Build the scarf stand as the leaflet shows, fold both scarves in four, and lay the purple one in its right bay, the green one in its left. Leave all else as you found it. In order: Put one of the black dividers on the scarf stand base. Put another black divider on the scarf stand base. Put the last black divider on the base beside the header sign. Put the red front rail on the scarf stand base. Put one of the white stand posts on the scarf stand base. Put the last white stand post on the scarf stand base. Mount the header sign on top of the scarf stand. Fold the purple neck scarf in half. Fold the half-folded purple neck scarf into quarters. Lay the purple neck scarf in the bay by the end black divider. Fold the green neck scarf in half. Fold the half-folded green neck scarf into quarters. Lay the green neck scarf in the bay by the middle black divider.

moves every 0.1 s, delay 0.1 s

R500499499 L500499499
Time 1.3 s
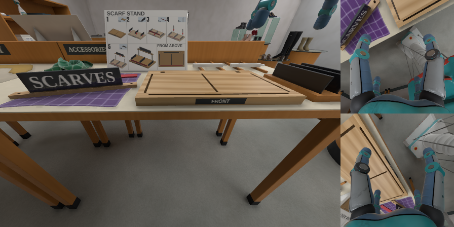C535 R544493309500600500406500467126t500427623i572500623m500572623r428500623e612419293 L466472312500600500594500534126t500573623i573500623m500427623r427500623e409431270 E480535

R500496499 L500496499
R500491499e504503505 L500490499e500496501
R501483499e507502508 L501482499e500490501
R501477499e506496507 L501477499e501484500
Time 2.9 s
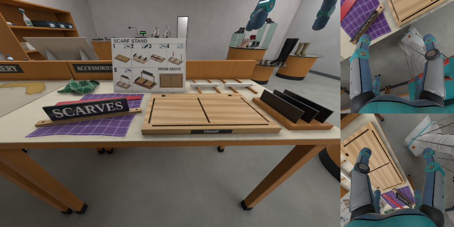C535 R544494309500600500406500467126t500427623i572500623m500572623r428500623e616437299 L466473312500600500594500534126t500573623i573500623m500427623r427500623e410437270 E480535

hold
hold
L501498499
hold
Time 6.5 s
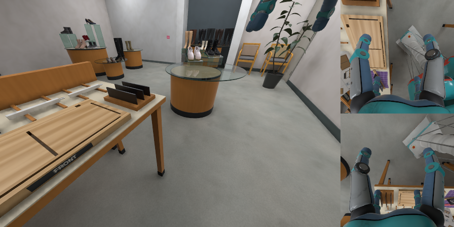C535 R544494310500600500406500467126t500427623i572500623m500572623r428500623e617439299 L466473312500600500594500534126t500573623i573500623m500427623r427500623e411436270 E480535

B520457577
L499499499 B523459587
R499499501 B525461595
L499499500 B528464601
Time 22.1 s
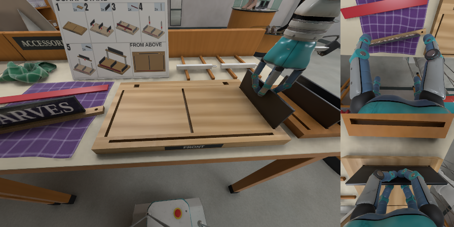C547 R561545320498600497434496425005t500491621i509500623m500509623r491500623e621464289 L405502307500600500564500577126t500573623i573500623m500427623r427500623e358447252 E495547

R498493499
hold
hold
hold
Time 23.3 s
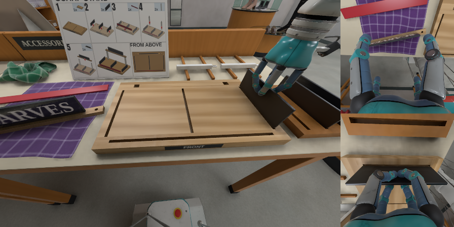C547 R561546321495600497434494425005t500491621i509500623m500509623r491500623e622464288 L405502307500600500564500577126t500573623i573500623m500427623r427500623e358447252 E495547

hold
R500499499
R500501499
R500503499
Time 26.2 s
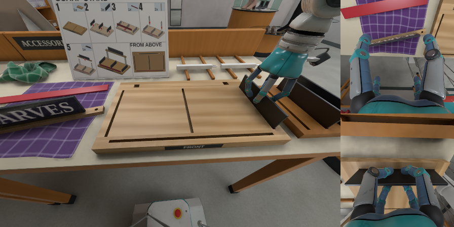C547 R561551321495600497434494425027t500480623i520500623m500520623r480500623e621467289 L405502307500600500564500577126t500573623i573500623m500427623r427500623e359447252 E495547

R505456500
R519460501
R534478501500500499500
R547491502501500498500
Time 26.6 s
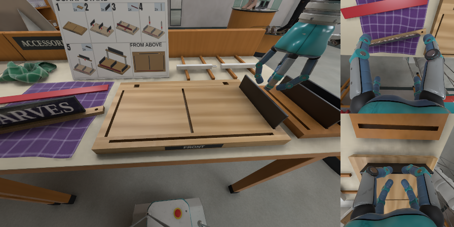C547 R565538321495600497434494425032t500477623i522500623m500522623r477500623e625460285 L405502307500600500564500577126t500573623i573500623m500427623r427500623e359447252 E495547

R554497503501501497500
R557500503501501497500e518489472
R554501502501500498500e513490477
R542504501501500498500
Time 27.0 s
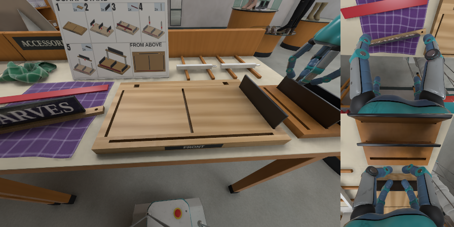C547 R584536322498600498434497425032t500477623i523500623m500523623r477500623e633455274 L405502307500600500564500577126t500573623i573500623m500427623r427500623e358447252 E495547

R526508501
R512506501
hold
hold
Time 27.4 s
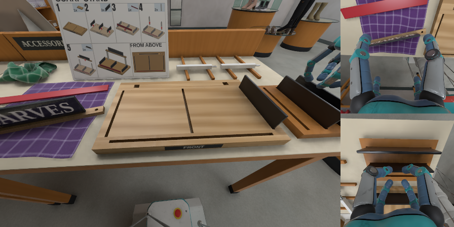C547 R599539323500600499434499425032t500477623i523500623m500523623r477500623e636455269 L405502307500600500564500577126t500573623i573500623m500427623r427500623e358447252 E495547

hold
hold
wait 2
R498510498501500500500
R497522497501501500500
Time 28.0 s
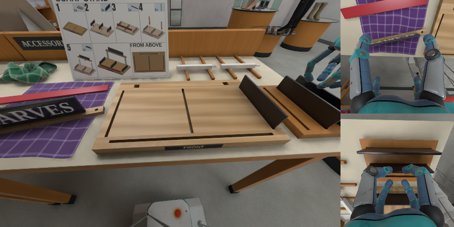C547 R600540323500600500433500425032t500477623i523500623m500523623r477500623e636455269 L405502307500600500564500577126t500573623i573500623m500427623r427500623e359447252 E495547

R498525497
R500521498
R500515499
R500508500
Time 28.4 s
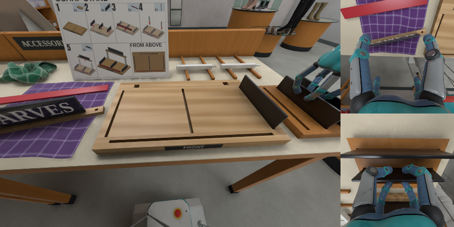C547 R599550322500600500433500426032t500477623i523500623m500523623r477500623e635459271 L405502307500600500564500577126t500573623i573500623m500427623r427500623e358447252 E495547

hold
R500500499
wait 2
Rt500503500i496500500m500496500r504500500
Rt500504500i495500500m500495500r505500500
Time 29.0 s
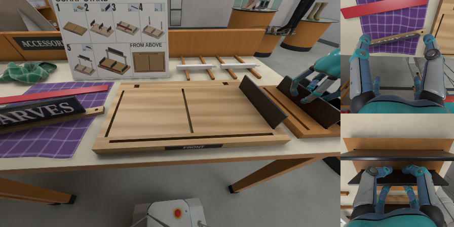C547 R599552323500600500433500426032t500477623i523500623m500523623r477500623e635461272 L405502307500600500564500577126t500573623i573500623m500427623r427500623e358447252 E495547

Rt500504500m500495500r505500500
Rt500504500i495500500m500495500r505500500
Rt500504500i495500500m500495500r505500500
Rt500504500i495500500m500495500r505500500
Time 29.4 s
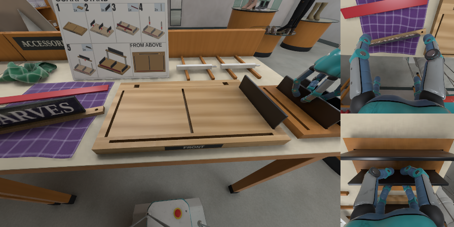C547 R599552323500600500433500426023t500482623i518500623m500518623r482500623e635461272 L405502307500600500564500577126t500573623i573500623m500427623r427500623e358447252 E495547

Rt500504500i495500500m500495500r506500500
Rt500504501i495500500m500495500r506500500
Rt500504501i495500500m500494500r506500500
Rt500505500i498500500m500494500
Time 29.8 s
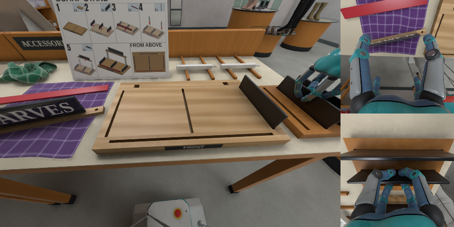C547 R599552323500600500433500426012t500487624i513500624m500512624r488500624e635461272 L405502307500600500564500577126t500573623i573500623m500427623r427500623e358447252 E495547

Rt500507496i489500494m500490494r511500494
Rt500518487i472500480m500473480r528500479
Rt500528477i461500463m500462462r538500462
Rt500529475i461500460m500462460r539500459
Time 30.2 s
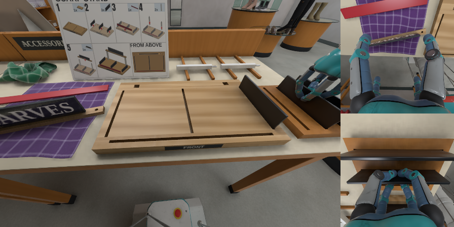C547 R598552323500600500433500426006t500490622i510500623m500509623r491500623e635461272 L405502307500600500564500577126t500573623i573500623m500427623r427500623e358447252 E495547

hold
Rt500527477m500462459
Rt500526478
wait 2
R501485499
R501471499
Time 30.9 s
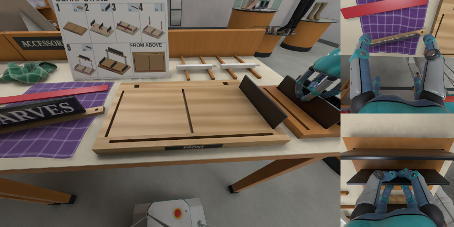C547 R598552323499600500433499426005t500491621i510500622m500509623r491500623e635461272 L405502307500600500564500577126t500573623i573500623m500427623r427500623e359447252 E495547

R501458500
R498451500
R488455499
R476466499
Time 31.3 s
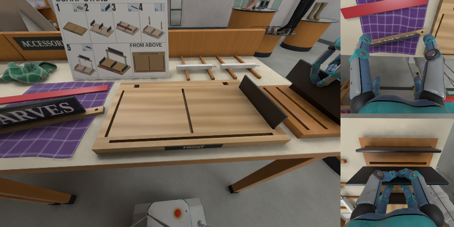C547 R598537323500600500433500426005t500491621i510500622m500509623r491500623e636454268 L405502307500600500564500577126t500573623i573500623m500427623r427500623e358447252 E495547

R461482498e490497517
R450494498e484501527
R444499498
R443500497
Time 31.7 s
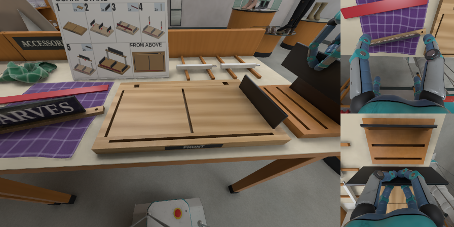C547 R586528322500600500433500426005t500491621i510500622m500509623r491500623e632451274 L405502307500600500564500577126t500573623i573500623m500427623r427500623e358447252 E495547

R443500497
R443500497
R442500497501500500500
R443500497
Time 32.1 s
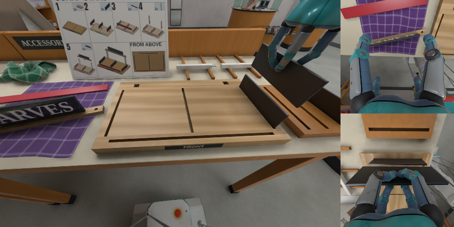C547 R559528321500600500433500426005t500491621i510500622m500509623r491500623e621455289 L405502307500600500564500577126t500573623i573500623m500427623r427500623e358447252 E495547

R444500497e456506531
R444500497
R444500497
R445500497500499500500t500525480i462501461r539501459
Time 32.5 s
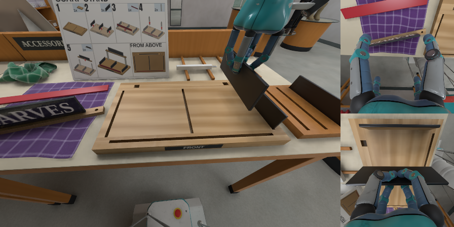C547 R534529320501600500433501426005t500491621i510500622m500509623r491500623e602459302 L405502307500600500564500577126t500573623i573500623m500427623r427500623e358447252 E495547

R448502497
R453505497
R467514498
R482521498501500501500
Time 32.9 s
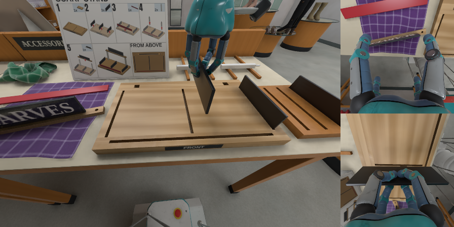C547 R512531318501600500434500425005t500491621i510500622m500509623r491500623e582463309 L405503307500600500564500577126t500573623i573500623m500427623r427500623e359447252 E495547

R494521498
R499516499
R500509499i462501461m500461458r539501459
hold
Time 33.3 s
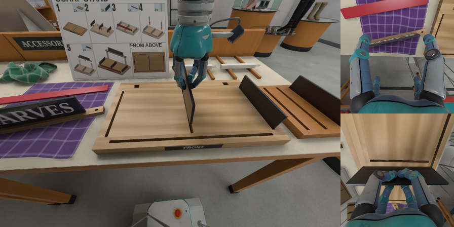C547 R507540318500600500433500425005t500491621i510500622m500509623r491500623e576469310 L405502307500600500564500577126t500573623i573500623m500427623r427500623e358447252 E495547

hold
hold
hold
R502503499499500501500
R504509498498500502500
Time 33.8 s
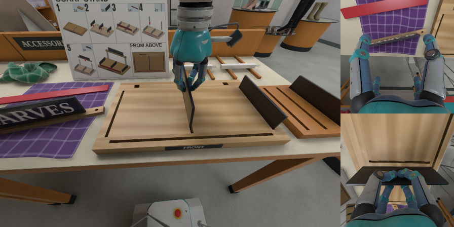C547 R507541318500600500433500425005t500491621i510500622m500509623r491500623e577469310 L405503307500600500564500577126t500573623i573500623m500427623r427500623e359447252 E495547

R505512498497499502500
R505510498497499502500
R503505499i462501461r539501459
R501501499i462501461r539501459
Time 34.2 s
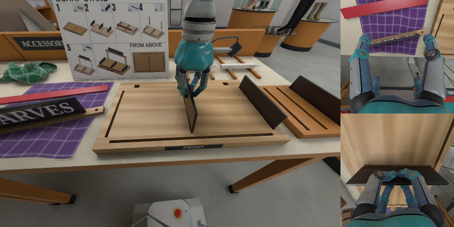C547 R509546318497600496434495425005t500491621i510500622m500509623r491500623e579473309 L405503307500600500564500577126t500573623i573500623m500427623r427500623e358447252 E495547

Ri462501461r539501459
Rt500525481i462501461r539501459
Ri462501461r539501459
R500500499i462501461m500461457r539501459
R500503499i462501461r539501459
R500504499i462501461r539501459
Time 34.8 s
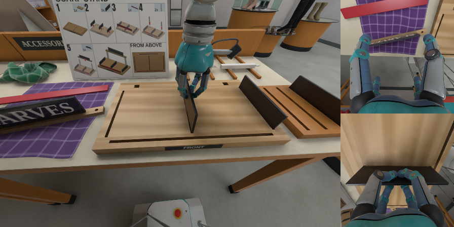C547 R509547318497600496434495425005t500491621i510500622m500509623r491500623e579473309 L405503307500600500564500577126t500573623i573500623m500427623r427500623e358447252 E495547

R500504499i462502461r539501459
R500505499i462502461r539501459
R500503500i462502461r539502459
R500503499i462502461r539502459
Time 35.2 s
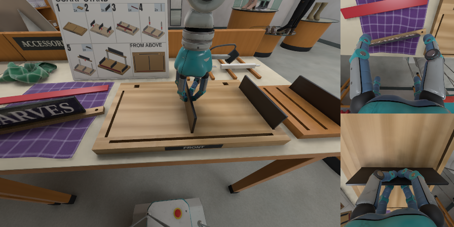C547 R508549318497600496434495425005t500491621i510500622m500509623r491500623e579475309 L405503307500600500564500577126t500573623i573500623m500427623r427500623e358447252 E495547

R500503499i462502461r539502459
R501504499i462502461r539502459
R501503500i462502461r539502459e500501500
R500501499t500524481i462502461r539502459e498498501
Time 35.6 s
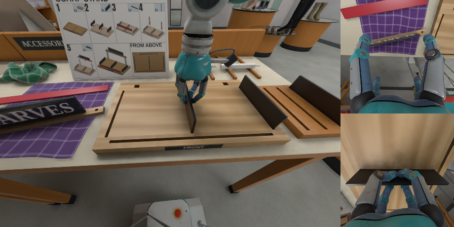C547 R509551318497600496434495425005t500491621i510500622m500509623r491500623e579476309 L405503307500600500564500577126t500573623i573500623m500427623r427500623e358447252 E495547

Ri462502461r539502459
Ri462502461r539502458
Ri462502461r539502458
R500498499i462502461m500461456r539502458
Ri462502461r539502458
Ri462502460r539502458
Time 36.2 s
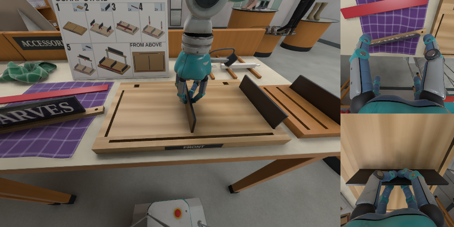C547 R508551317497600496434495425005t500491621i510500622m500509623r491500623e578475309 L405502307500600500564500577126t500573623i573500623m500427623r427500623e359447252 E495547

Ri462502461r539502458
R500499500t500521485i465502468m500464464r535502466
Rt500510494i483501489m500482488r518501488
Rt500499500i501500500m500501500r499500500
Rt500498500i502500500m500502500r498500500
Rt500498500i503500500m500503500r497500500
Rt500497500i503500500m500503500r497500500
Rt500492500i508500500m500508500r491500500
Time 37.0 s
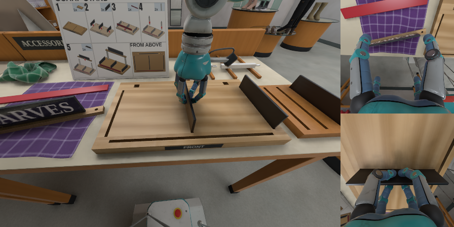C547 R508551318497600496434495425011t500488622i512500623m500512623r488500623e578475309 L405502307500600500564500577126t500573623i573500623m500427623r427500623e359447252 E495547

Rt500491501i508500501m500509500r490500500
Rt500494501i506500501m500506500r494500500
Rt500499501i502500500
hold
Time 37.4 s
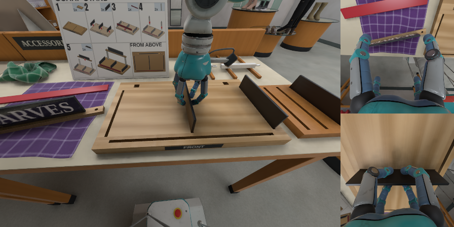C547 R508551318497600496434495425027t500480623i519500623m500520623r480500623e578475309 L405502307500600500564500577126t500573623i573500623m500427623r427500623e359447252 E495547

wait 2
R501477499t500496500i504500500m500503500r497500500
R505459499
R518463500t500497500
R533477500
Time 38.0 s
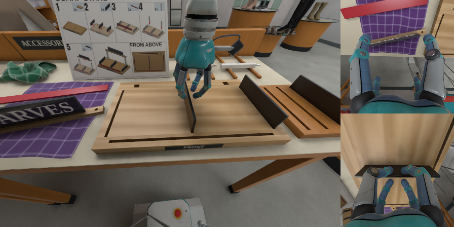C547 R509542318497600497434495425031t500478623i522500623m500522623r478500623e580470309 L405502307500600500564500577126t500573623i573500623m500427623r427500623e359447252 E495547

R546489502
R553497502
R555500501500501499500
R556500501
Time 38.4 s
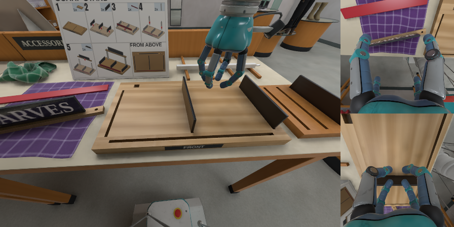C547 R527537319497600497434495425033t500477623i523500623m500523623r477500623e597465305 L405502307500600500564500577126t500573623i573500623m500427623r427500623e358447252 E495547

R555500501
R555499502501500499500e539488473
R555499502
R555499502
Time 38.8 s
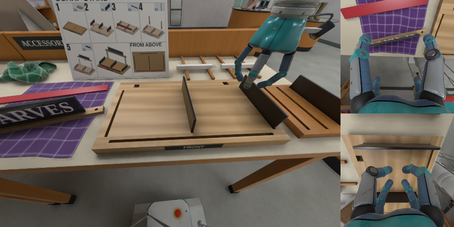C547 R548537320497600497433496425033t500477623i523500623m500523623r477500623e616461294 L405502307500600500564500577126t500573623i573500623m500427623r427500623e358447252 E495547

R556499501
R555499502
R555499502501500499500
R555499502
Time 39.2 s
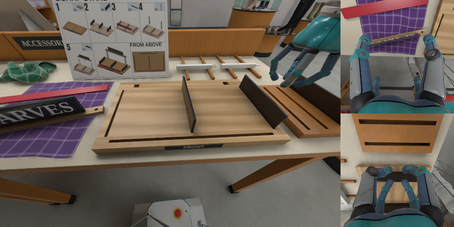C547 R575537321498600498433497425033t500477623i523500623m500523623r477500623e629457280 L405502307500600500564500577126t500573623i573500623m500427623r427500623e358447252 E495547

R556499501
R555500501500500499500
R554500502
R548501502501500499500e506493485
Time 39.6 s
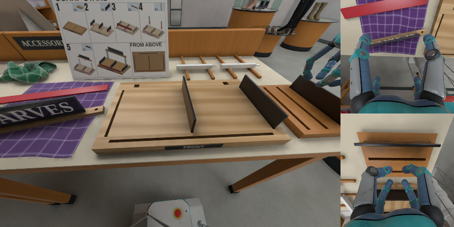C547 R599538322499600499433499425033t500477623i523500623m500523623r477500623e636454268 L405502307500600500564500577126t500573623i573500623m500427623r427500623e358447252 E495547

R531504501
R511506500
R501505499
hold
